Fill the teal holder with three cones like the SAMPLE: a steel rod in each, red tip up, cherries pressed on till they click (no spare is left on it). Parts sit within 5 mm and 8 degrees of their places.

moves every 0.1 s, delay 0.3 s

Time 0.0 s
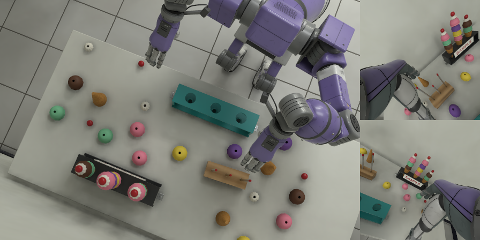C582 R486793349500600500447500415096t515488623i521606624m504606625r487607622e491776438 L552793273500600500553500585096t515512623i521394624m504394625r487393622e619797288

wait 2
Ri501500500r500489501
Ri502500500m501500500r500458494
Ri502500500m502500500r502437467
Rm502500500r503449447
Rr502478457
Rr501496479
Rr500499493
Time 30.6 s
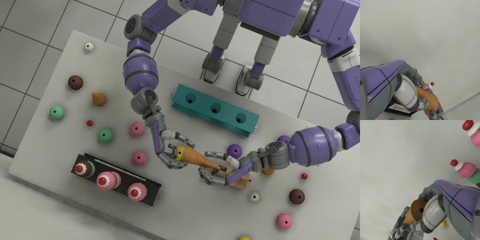C582 R501799268591488460460500408044t515516624i524574625m506575625r490541557e462833378 L515796261407500537537500593036t515481624i524431625m507428625r489458558e638796292

R498500501r500501499 L501500500
R488502507501498501500 L508499497r500500501
R478505514502496504500 L516500494
R484506516503493509500 L520501492
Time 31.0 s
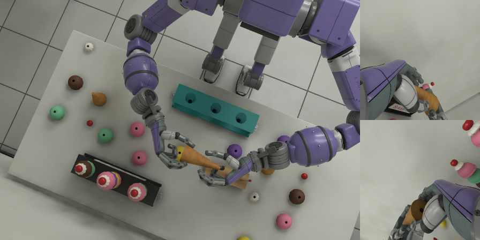C582 R501799268591488460460500408044t515516624i524574625m506575625r490542557e462833378 L515796261407500537537500593044t515483624i524424625m507424625r490459565e638796292

R499506514504490512500 L517500494r500500501
R508506512504488514500 L510500496
R510506512504487515500
R510505512503487516500 L500500500
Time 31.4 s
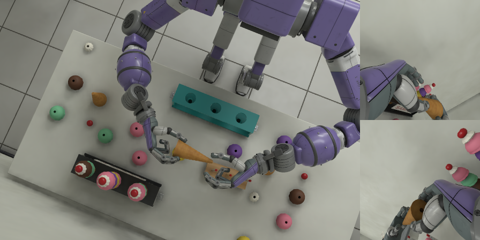C582 R495801272594495465465500406044t515516624i524574625m506575625r490543556e459832382 L521796259407500537537500593044t515483624i524424625m507424625r490459565e641806296

R511505512502487516500
R511505511502488516500
R511505511501488516500
R511505512500488515500
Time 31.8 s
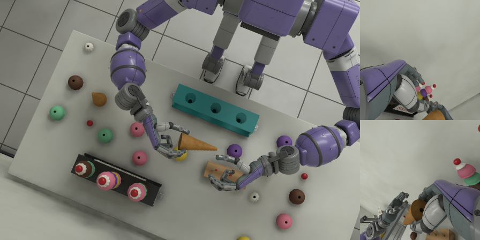C582 R499804278597517482482500402044t515516624i524574625m506575625r490543556e455826380 L523796258407500537537500593044t515483624i524424625m507424625r490459566e642809298

R512506512500487515500
R512506512499487516500
R513505512498488516500
R513505512498488515500
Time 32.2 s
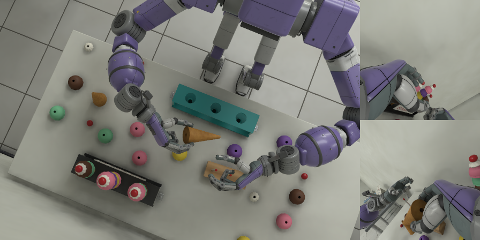C582 R504807284592538499500500400044t515516624i524574625m506575625r490543556e452821376 L523796258407500537537500593044t515483624i524424625m507424625r490459566e642809298

R513505513497487515500
R513506512496488515500
R513506512496488515500
R513506513495488515500
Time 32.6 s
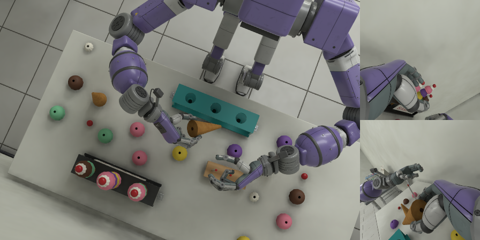C582 R509810289580558514518500402044t515516624i524574625m506575625r490543556e452817372 L523796258407500537537500593044t515483624i524424625m507424625r490459566e642809298

R513506514494488515500
R513506513494488514500
R513506514493487514500e500492493
R513506514492487513500e500493494
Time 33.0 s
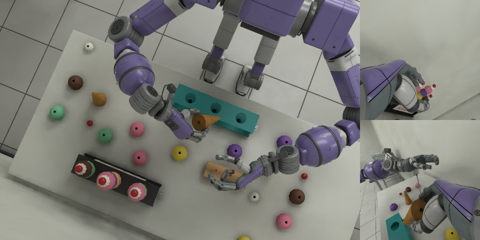C582 R514813295562575523535500406044t515516624i524574625m506575625r490543556e452814368 L523796258407500537537500593044t515483624i524424625m507424625r490459566e642809298

R513507514492488513500e500495495
R514507514491488513500
R514507515491487513500
R513506515491488512500
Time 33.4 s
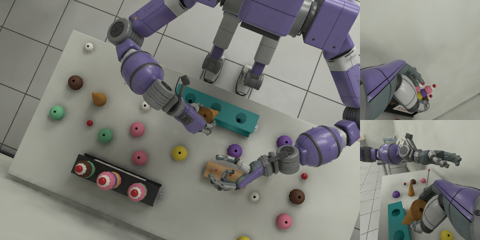C582 R518817301541588524551500414044t515516624i524574625m506575625r490543556e451811365 L523796258407500537537500593044t515483624i524424625m507424625r490459566e641809298

R513506515490488511500
R513507515489488510500
R512508515489488510500
R511507513490489509500
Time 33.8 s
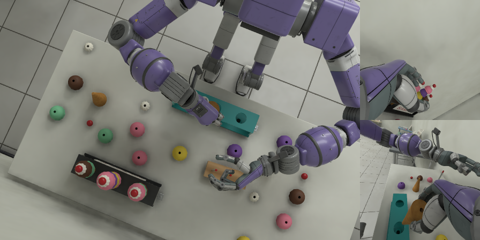C582 R523820306520597517566500424044t515516624i524574625m506575625r490543556e452810363 L523796258407500537537500593044t515483624i524424625m507424625r490459566e642809298

R509505511492491507500
R505502506495495503500
hold
R500500500500500500500
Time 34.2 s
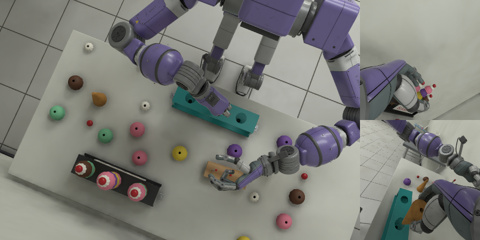C582 R528823312503600504577500436044t516516624i524574625m506575625r490543556e453810362 L523796258407500537537500593044t515483624i524424625m507424625r490459566e642809298

hold
R500502500
R501509500
R502519499
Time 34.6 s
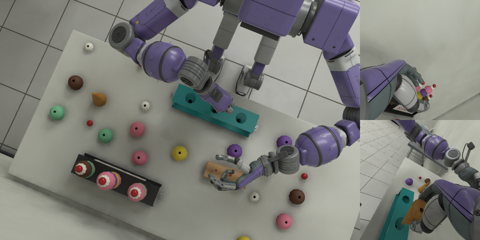C582 R529824313500600500580500440044t516516624i524574625m506575625r490543556e453810362 L523796258407500537537500593044t515483624i524424625m507424625r490459566e642809298

R501529499500500499500
R500535500
R500535501
R500530501
